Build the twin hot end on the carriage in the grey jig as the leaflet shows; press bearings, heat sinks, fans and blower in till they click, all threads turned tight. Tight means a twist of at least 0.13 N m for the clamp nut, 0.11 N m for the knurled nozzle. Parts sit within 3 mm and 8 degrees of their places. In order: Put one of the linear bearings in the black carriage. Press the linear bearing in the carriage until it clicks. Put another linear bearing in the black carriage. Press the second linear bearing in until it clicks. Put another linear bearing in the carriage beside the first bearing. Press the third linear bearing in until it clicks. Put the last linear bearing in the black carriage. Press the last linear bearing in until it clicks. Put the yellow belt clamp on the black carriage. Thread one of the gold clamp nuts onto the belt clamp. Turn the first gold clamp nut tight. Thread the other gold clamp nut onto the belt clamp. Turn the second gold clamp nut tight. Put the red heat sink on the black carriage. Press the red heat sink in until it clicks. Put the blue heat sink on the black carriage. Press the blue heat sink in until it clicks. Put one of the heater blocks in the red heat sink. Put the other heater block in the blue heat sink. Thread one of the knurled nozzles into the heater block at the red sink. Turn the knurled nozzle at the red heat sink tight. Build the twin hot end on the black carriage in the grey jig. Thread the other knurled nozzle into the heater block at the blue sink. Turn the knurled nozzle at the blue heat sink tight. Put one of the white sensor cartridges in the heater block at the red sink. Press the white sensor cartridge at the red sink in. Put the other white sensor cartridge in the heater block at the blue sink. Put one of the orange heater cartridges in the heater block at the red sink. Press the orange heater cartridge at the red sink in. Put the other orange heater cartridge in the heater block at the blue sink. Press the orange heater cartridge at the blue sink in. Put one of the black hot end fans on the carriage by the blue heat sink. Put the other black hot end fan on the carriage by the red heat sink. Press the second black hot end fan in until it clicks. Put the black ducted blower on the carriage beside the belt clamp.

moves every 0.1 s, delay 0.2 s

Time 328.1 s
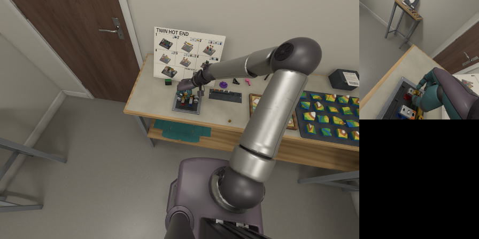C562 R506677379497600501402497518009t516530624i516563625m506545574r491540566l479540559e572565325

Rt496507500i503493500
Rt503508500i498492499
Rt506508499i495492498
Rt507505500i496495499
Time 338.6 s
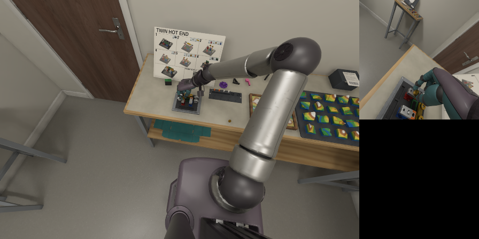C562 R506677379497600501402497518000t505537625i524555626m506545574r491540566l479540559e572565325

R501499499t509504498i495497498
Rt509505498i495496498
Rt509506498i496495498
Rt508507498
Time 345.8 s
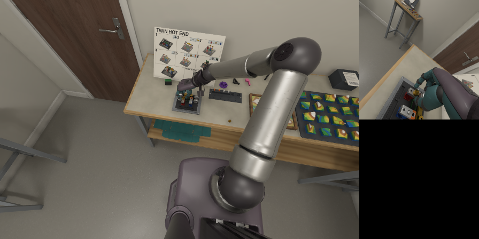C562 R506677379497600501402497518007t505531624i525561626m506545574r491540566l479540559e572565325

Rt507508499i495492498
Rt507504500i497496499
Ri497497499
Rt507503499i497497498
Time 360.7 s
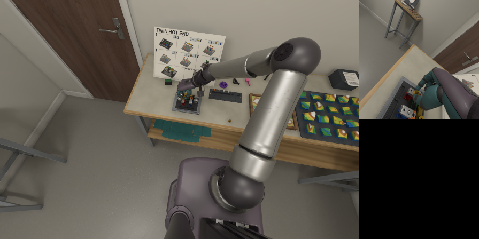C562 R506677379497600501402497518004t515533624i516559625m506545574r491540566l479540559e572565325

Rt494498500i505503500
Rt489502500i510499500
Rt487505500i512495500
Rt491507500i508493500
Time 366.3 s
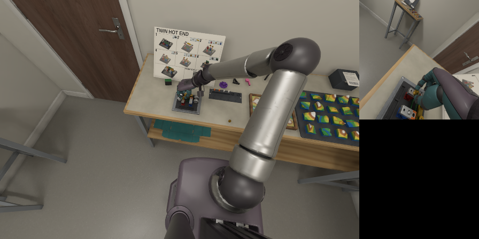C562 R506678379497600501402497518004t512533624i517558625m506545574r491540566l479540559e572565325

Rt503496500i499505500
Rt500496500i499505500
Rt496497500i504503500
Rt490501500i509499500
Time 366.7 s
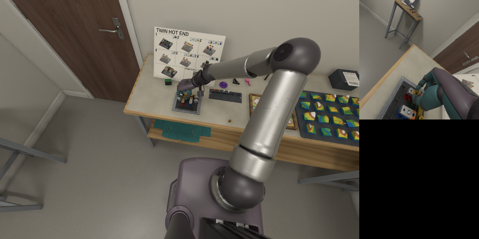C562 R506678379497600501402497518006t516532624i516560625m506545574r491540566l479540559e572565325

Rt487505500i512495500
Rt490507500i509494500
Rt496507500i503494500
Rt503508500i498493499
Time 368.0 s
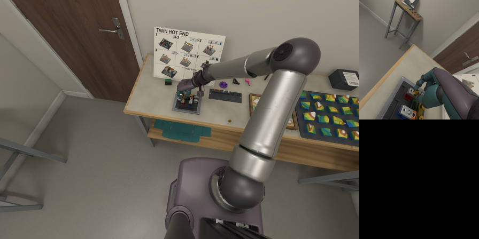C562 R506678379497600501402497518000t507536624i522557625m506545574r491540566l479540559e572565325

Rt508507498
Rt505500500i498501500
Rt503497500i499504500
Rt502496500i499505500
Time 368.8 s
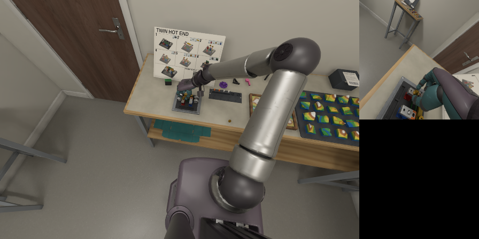C562 R506677379497600501402497518010t516530625i516563625m506545574r491540566l479540559e572565325

Rt494507500i506493500
Rt500508499i500493499
Rt506509499i496492498
Rt506508499i495493498
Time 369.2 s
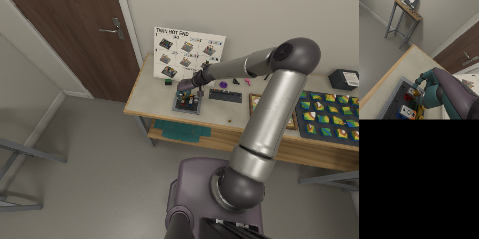C562 R506677379497600501402497518003t503534625i528558625m506545574r491540566l479540559e572565325

Rt507504500i497496499
Ri497497499
Rt507503499i497497499
Rt508503499i496497499
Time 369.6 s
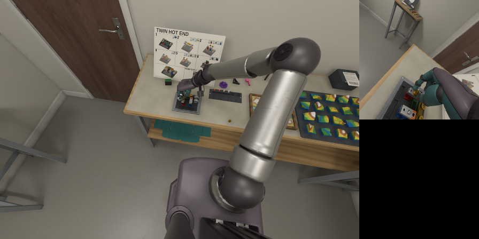C562 R506677379497600501402497518000t505538625i525555625m506545574r491540566l479540559e572565325

Rt509503498i496497498
Rt509504498i495496498
Rt509505498
Rt509507498i497495498
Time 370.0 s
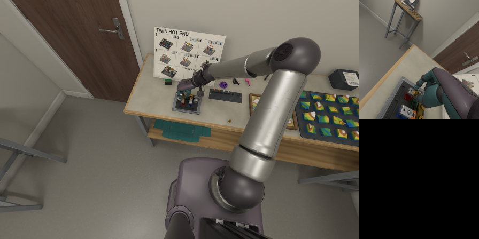C562 R506677379497600501402497518001t508535625i521557626m506545574r491540566l479540559e572565325

hold
Rt504498500i498503500
Rt502496500i498505500
Rt500496500i500505500
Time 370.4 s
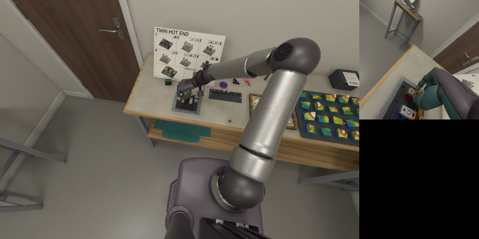C562 R506678379497600501402497518004t514533624i517559625m506545574r491540566l479540559e572565325

Rt494498500i505503500
Rt489502500i510499500
Rt487505500i512495500
Rt491507500i508493500
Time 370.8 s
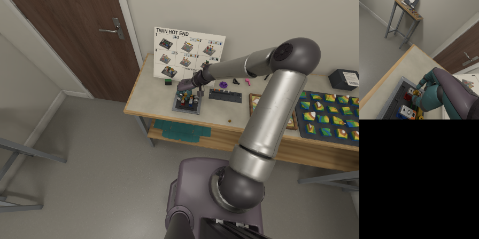C562 R506677379497600501402497518010t515529625i517563625m506545574r491540566l479540559e572565325

Rt498507500i502493500
Rt504508499i497492498
Rt507508499i495492498
Rt507505500i497495499
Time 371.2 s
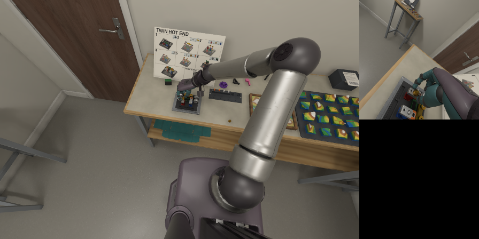C562 R506677379497600501402497518003t502534625i528558626m506545574r491540566l479540559e572565325

Rt506504500i497496499
Rt507503499i497497498
Rt507503499i496497498
Rt508503498i495497498
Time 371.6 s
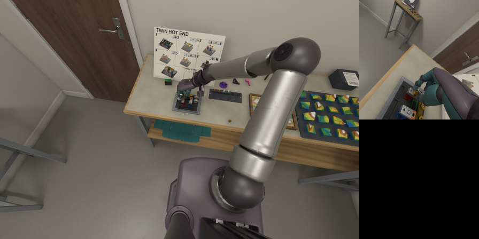C562 R506677379497600501402497518000t506537625i525555626m506545574r491540566l479540559e572565325

Rt509504498i495496498
Rt509505498i495496498
Rt509506498
hold
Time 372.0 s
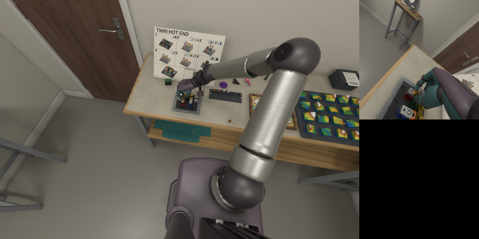C562 R506678379497600501402497518002t509534624i520557625m506545574r491540566l479540559e572565325

Rt504500500i499502500
Rt503496500i499505500
Rt502496500i499505500
Rt497497500i503503500
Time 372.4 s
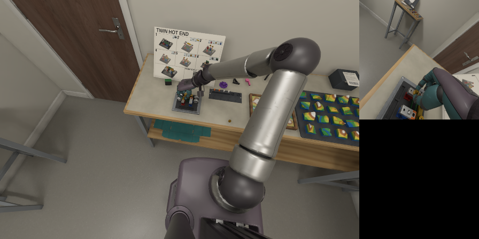C562 R506678379497600501402497518004t514533624i516559625m506545574r491540566l479540559e572565325

Rt491500500i508500500
Rt487504500i512496500
Rt488506500i510494500
Rt495507500i505493500
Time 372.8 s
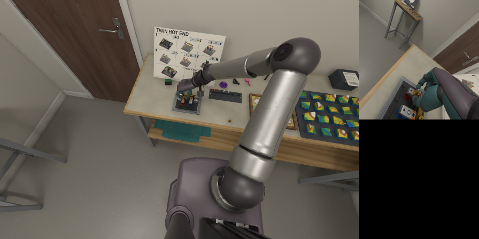C562 R506677379497600501402497518010t513529625i519563625m506545574r491540566l479540559e572565325

Rt502508500i499493499
Rt506509499i495492498
Rt507506500
Rt506504499
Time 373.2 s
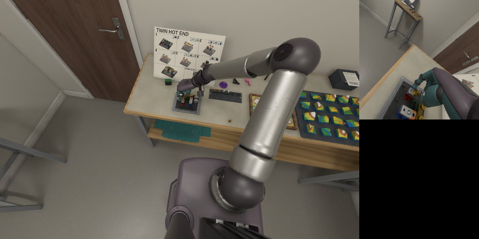C562 R506677379497600501402497518000t503536625i528556625m506545574r491540566l479540559e572565325

Rt506503499i497497499
Rt507503499i496497499
Rt508503499i496497498
Rt509504499i496497498
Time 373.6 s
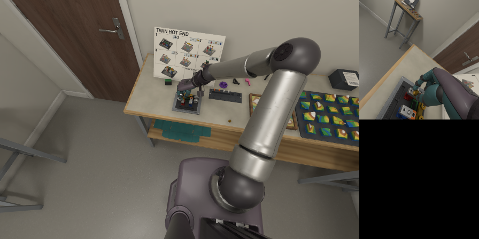C562 R506677379497600501402497518000t505538625i525555625m506545574r491540566l479540559e572565325

Rt510505498i496496498
Ri495495498
Rt508507498
Rt505500500i498501500
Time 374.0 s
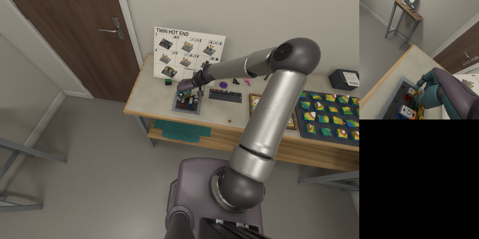C562 R506678379497600501402497518002t510534625i520558625m506545574r491540566l479540559e572565325

Rt503498500i499504500
Rt502496500i499505500
Rt499497500i501504500
Rt493499500i506502500
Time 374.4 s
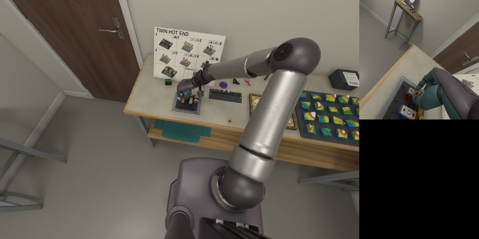C562 R506678379497600501402497518006t515532625i516560625m506545574r491540566l479540559e572565325

Rt489503500i511498500
Rt488506500i512494500
Rt492507500i507493500
Rt499507499i501493499
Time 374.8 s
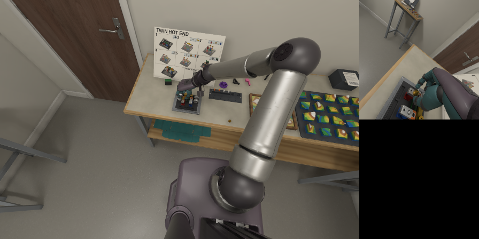C562 R506677379497600501402497518009t510530625i521563625m506545574r491540566l479540559e572565325

Rt505508499i496492498
Rt507508499i495492498
Rt506504500i496496499
Rt506504499
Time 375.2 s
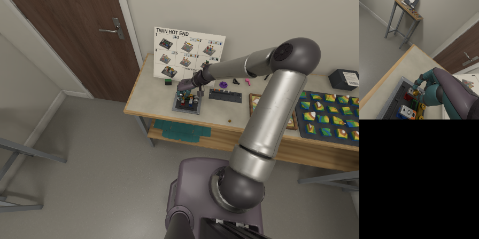C562 R506677379497600501402497518000t504538624i527555625m506545574r491540566l479540559e572565325

Rt507503499i497497498
R501500499t508503499i497497499
Rt509503499i496497498
Rt509504498i495496498
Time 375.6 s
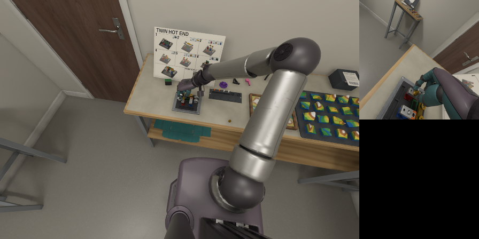C562 R506677379497600501402497518000t506537624i524555625m506545574r491540566l479540559e572565325

Rt509505498i495496498
Rt508506498
Rt507507498
Rt504499500i499502500
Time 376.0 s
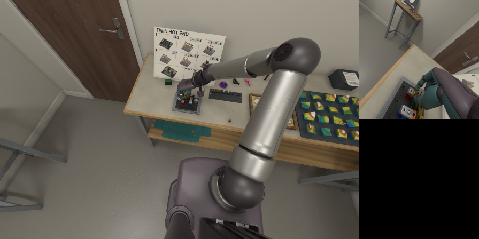C562 R506678379497600501402497518003t511534624i518558625m506545574r491540566l479540559e572565325

Rt503496500i499505500
Rt501496500
Rt496497500i504503500
Rt490501500i509499500
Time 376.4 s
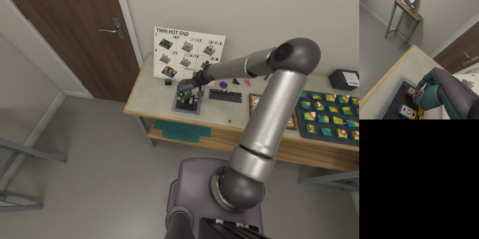C562 R507678379497600501402497518006t516532624i516561625m506545574r491540566l479540559e572565325

Rt487505500i512495500
Rt490507500i509493500
Rt496507500i503493500
Rt503508500i498493499
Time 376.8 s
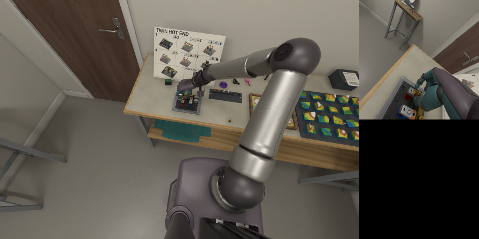C562 R506678379497600501402497518008t507531625i524562625m506545574r491540566l479540559e572565325

Rt506508499i495492498
Rt507505499i496495498
Rt506503499
Rt507503499i497497498
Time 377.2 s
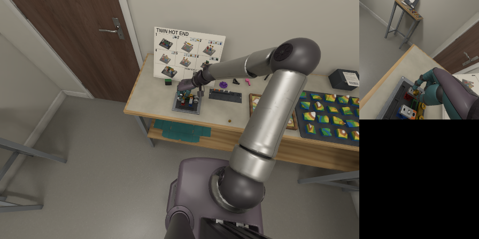C562 R506678379497600501402497518000t504538625i527555625m506545574r491540566l479540559e572565325

Rt507503499i496497498
Rt508503499i495497498
Rt509504499
Rt509505498i495495498
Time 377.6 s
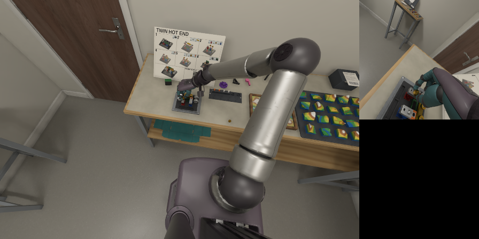C562 R506678379497600501402497518000t506537624i524556625m506545574r491540566l479540559e572565325

Rt509506498
hold
Rt504500500i498501500
Rt503497500i499504500
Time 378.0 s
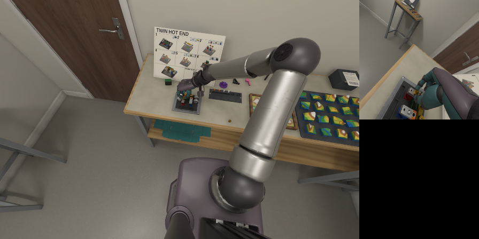C562 R506678379497600501402497518004t512533624i517559625m506545574r491540566l479540559e572565325

Rt502496500i499505500
Rt498497500i502504500
Rt492499500i507501500
Rt488503500i511497500
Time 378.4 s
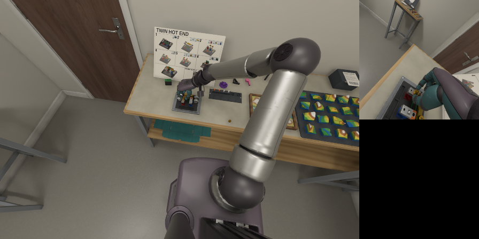C562 R506678379497600501402497518008t516531625i515562625m506545574r491540566l479540559e572565325

Rt488506500i511494500
Rt494507500i506493500
Rt500508499i500493499
Rt506508499i496492498
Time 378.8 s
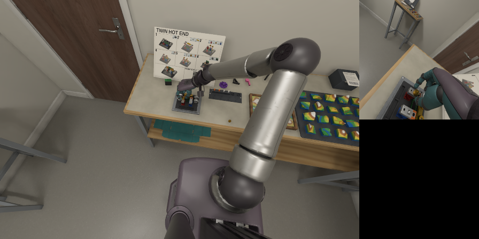C562 R506678379497600501402497518006t505532625i526561625m506545574r491540566l479540559e572565325

Rt506507499i495493498
Rt506504500i496496499
Rt506503500
Rt507503499i497497498
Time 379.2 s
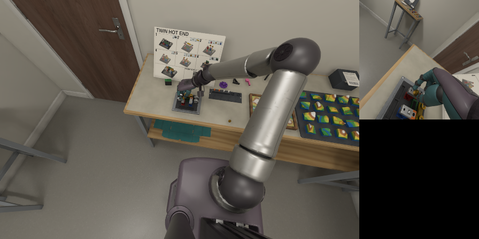C562 R507678379497600501402497518000t505538624i526555625m506545574r491540566l479540559e572565325

Rt508503499i497497498
Rt509503498i496497498
Rt509504498i495496498
Rt509505498i495495498
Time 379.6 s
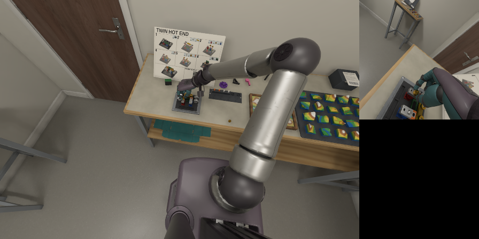C562 R506678379497600501402497518000t506537625i523556625m506545574r491540566l479540559e572565325

Rt508506498
hold
Rt504504499i500497499
Rt503499500i500502500
